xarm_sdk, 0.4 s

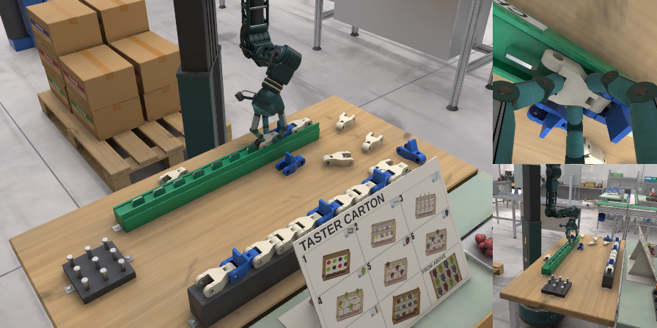R 135 -265 75, -2 -2 -100, 71 71 -2, 27, tips 0 -21 152, 19 11 152, -19 11 152. Base. Camera 262 -1548 921, -12 80 -59, 99 13 -4
arm.set_servo_cartesian([135.2, -265.3, 75.2, -178.7, 0.1, 135.1])
arm.set_gripper_position(155)
arm.move_thumb(0.0, -21.4, 151.5)
arm.move_index(18.8, 10.9, 152.2)
arm.move_middle(-19.1, 11.0, 152.1)
base.move(0.0, 0.0, 0.0)

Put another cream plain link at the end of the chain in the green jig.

arm.set_servo_cartesian([135.0, -265.5, 74.8, -178.6, 0.1, 135.1])
arm.set_gripper_position(188)
arm.move_thumb(0.0, -25.0, 151.9)
arm.move_index(22.0, 12.6, 152.8)
arm.move_middle(-22.0, 12.6, 152.6)
base.move(0.1, 0.0, 0.0)
